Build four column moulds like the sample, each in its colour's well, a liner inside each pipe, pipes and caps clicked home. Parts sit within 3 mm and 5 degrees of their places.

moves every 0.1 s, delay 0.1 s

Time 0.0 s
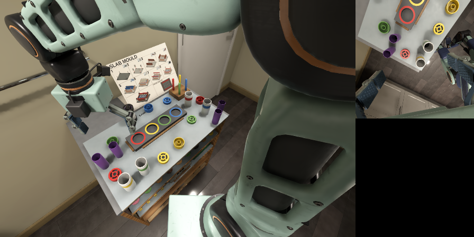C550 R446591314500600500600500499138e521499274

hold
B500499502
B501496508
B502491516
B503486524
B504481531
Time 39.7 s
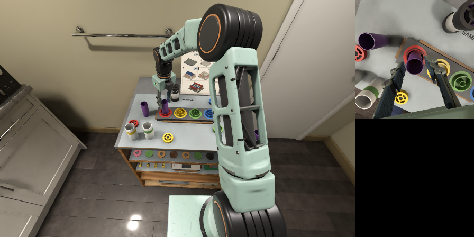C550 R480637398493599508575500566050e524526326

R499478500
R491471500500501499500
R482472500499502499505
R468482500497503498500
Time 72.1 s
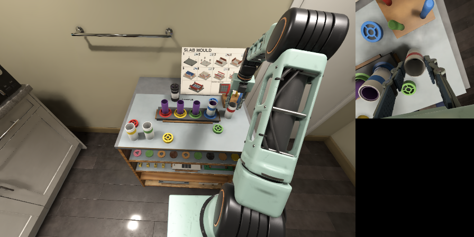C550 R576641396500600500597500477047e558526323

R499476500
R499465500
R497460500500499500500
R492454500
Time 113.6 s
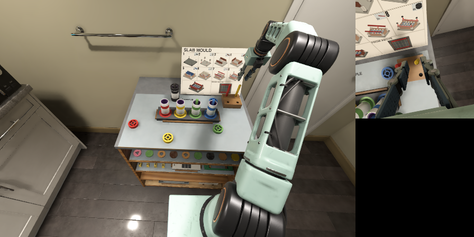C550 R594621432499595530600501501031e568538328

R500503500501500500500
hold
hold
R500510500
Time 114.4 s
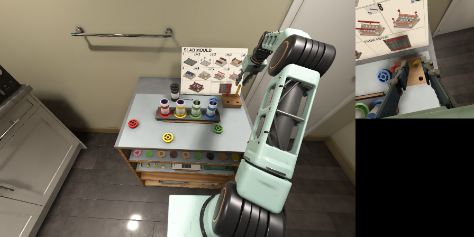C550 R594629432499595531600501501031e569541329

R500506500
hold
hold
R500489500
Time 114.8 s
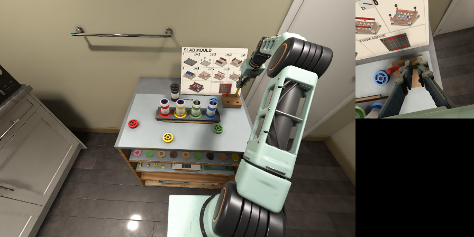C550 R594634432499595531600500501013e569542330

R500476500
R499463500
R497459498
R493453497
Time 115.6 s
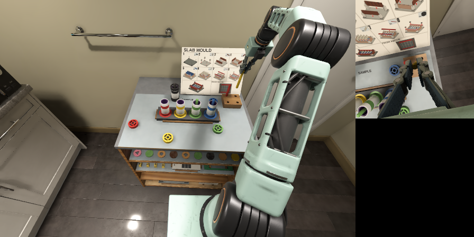C550 R588605430499595532600500501013e563530324

R455481483
R452490482
R451496482
R451499481
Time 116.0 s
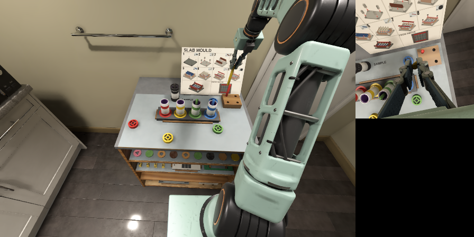C550 R569596422500595532600500501013e555518314

R451500481
R450500481
R449500481
R451500481
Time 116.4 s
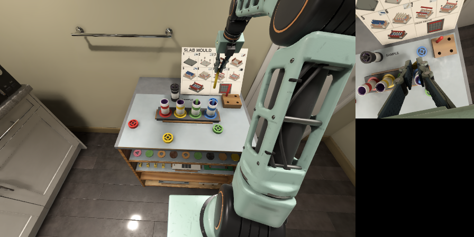C550 R547596414500595532600500501013e545510306

R451500481
R450501481
R451501482
R455503483
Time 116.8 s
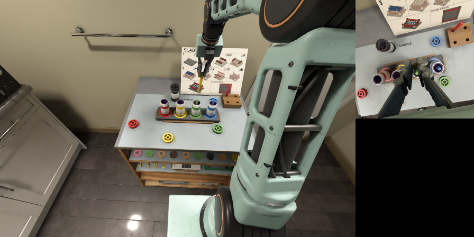C550 R526596405500595532600500501013e537506299

R460505485
R465507487
R471509490
R481512493
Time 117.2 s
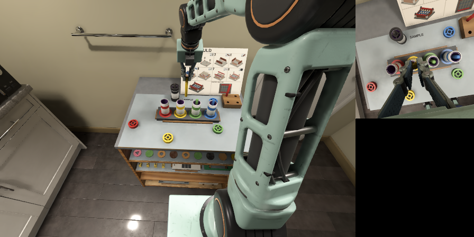C550 R510598399500595531600500501013e532504296

R491514496
R497509499
hold
hold
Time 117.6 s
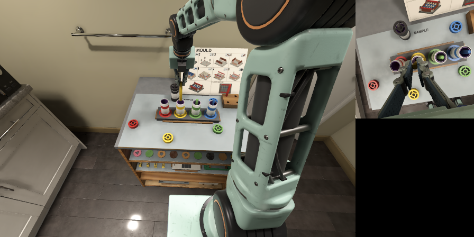C550 R503603396499595531600500501013e530505297

hold
R500518500
R500536500
R500545501500499501500
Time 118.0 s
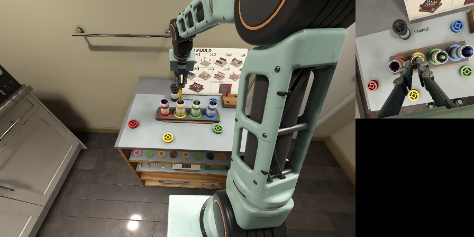C550 R503608396499595531600500501013e530505298

R501543500
R501534499
R500525499
R500519500
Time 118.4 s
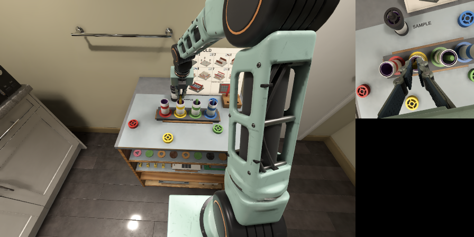C550 R503625396498595531600501502013e529509305

R500518500
R500511500
hold
hold
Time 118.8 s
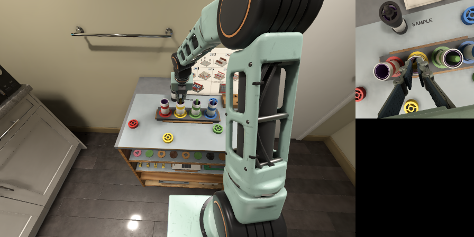C550 R503630396498595531600501502013e528511308

hold
R500500500500500500512
hold
hold
hold
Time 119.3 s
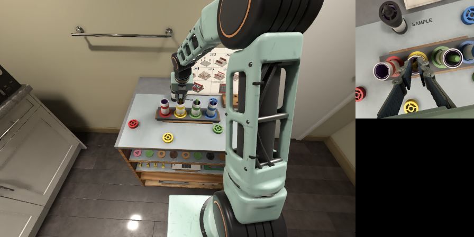C550 R503630396498595531600501502022e528511308

hold
hold
hold
hold
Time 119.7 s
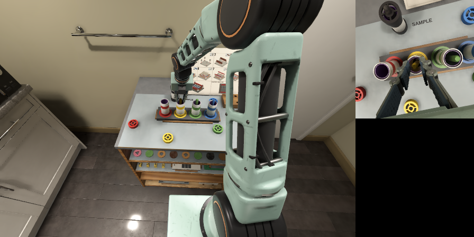C550 R503630396498595531600501502025e528511308

R500489500
R501477500
R505467502500501500500
R512465506499501499500
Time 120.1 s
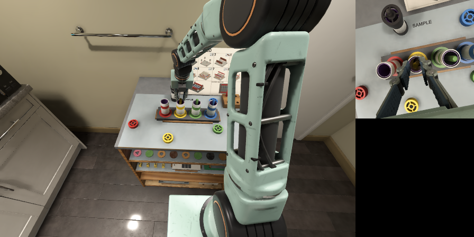C550 R503626396498595531600501502025e529510306

R524468512
R535476516498501500503
R544484520498501500500
R546491522498501500504
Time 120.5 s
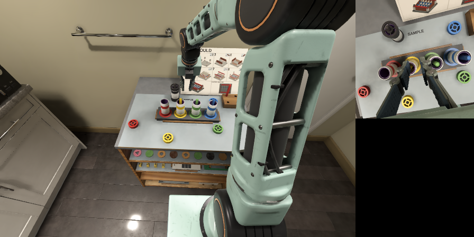C550 R512612401499595530600501501025e533508303

R546497522498501500500
R546501522498501500500e521512517
R547504521e522514518
R547506521499501500503
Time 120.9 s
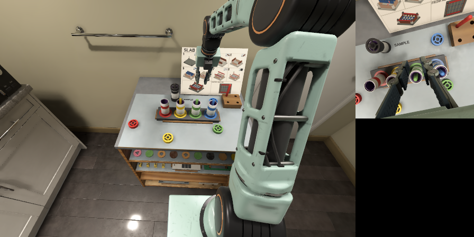C550 R533610411499596526600501499029e541512310

R545507521499501500500
R545509522499501499500
R546511521499501499500
R544512520499501500500
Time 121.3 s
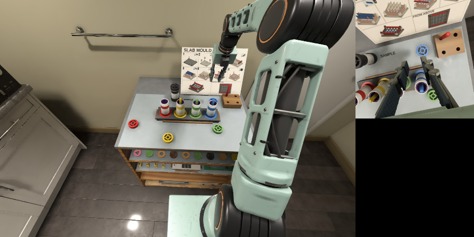C550 R553613420500597524600501498032e550520319

R540512519499501500500
R535511517499501499500
R530511514499501499500
R526511512
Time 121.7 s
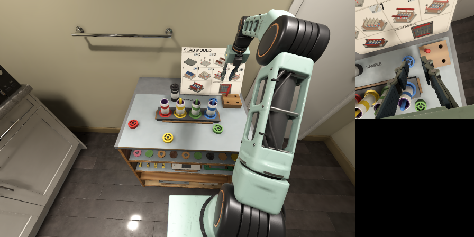C550 R570618428500598522600501497032e557532328

R519511509500501500500
R511510505
R505506503
hold
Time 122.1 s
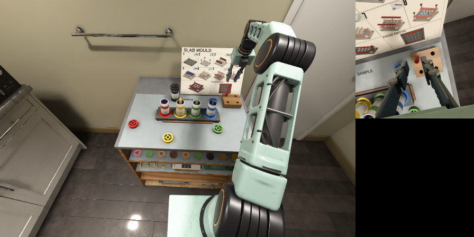C550 R579623432500598521600501496032e561541333

R500500500
hold
R499502500
R500511500
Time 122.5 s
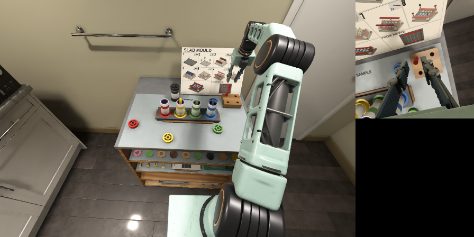C550 R579623433500598521600501496032e561541333

R500520499
R500524499
R500523500500500500478
R500515500
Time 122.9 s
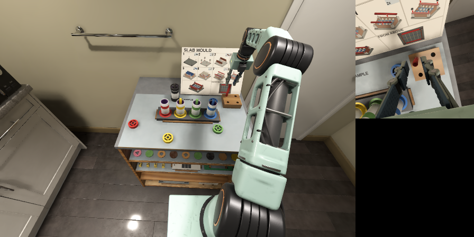C550 R579630432500598521600501496032e562543334

R499506500
hold
R500500500
hold
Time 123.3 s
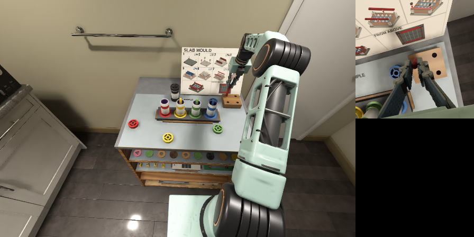C550 R579634433500598521600501496013e562544334

hold
hold
hold
R500487500
R499474500
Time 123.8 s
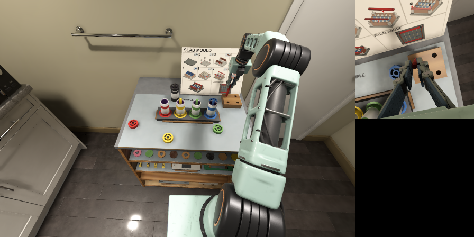C550 R579634432500598521600501496013e562544334

R494463498
R487461496
R473463491
R461470486499499500500
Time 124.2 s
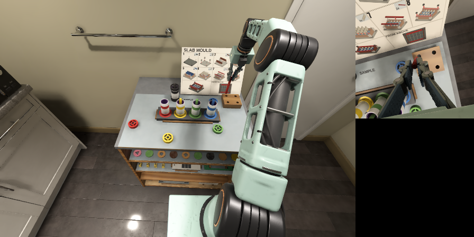C550 R575618431500598521600501496013e560538331

R453476484
R451482483500499500500
R449485482500499500500
R450487482499499500500
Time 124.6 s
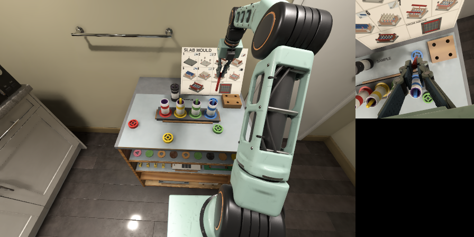C550 R555609424501598522600500497013e550525323

R448489482499499500500
R448491483
R448491482500498501500e485488487
R449492482
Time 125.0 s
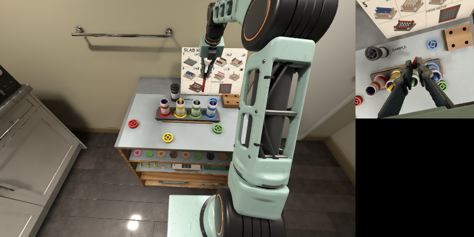C550 R532604416501598522600500498013e541517316

R450494482
R448495483499499500500
R448496483
R449497482499499500500
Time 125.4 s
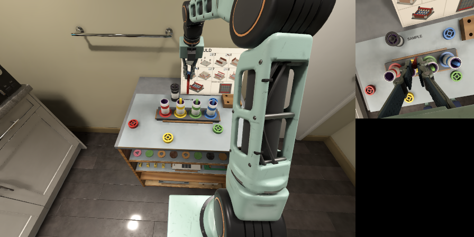C550 R512601409500598521600500500013e533512311

R452498483
R456499485500499501500
R462501487
R468502489500499501500
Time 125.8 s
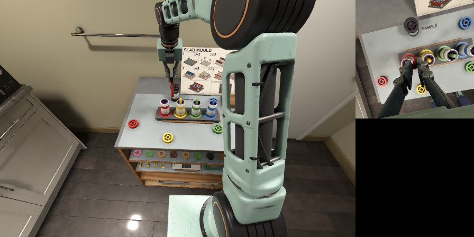C550 R489601400499598521600500502013e526511308

R476506492
R485508495
R494506497
hold
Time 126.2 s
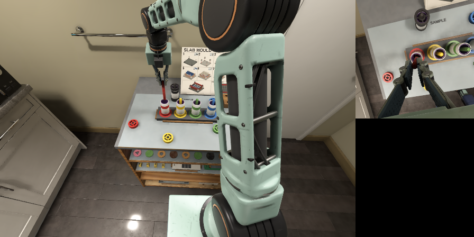C550 R480603397499598521600501502013e522512308

R500499500
hold
hold
hold
R500518501
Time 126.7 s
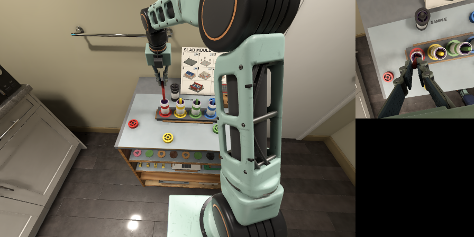C550 R480603397499598521600501502013e522511308

R500537501
R500545501
R500543500500500501500
R500534499
